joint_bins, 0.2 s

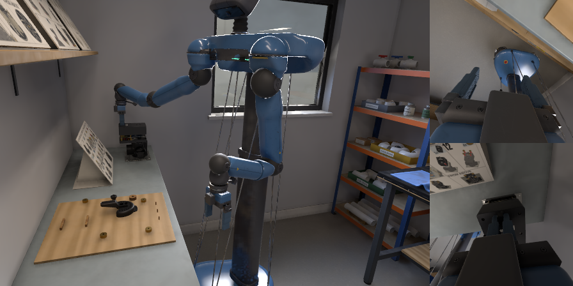R joints 73 58 44 0 -101 -54, 267 -834 1095, 1 -1 -100, -32 -95 0, 11. L joints 5 -20 131 0 -111 -5, 300 233 954, 0 0 -100, 0 -100 0, 94. Torso joints 789. Base. Camera 880 945 1541, -59 -75 -30, -80 60 4

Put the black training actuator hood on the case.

128 128 127 128 129 128 0 128 128 128 128 128 128 255 128 128 128 128
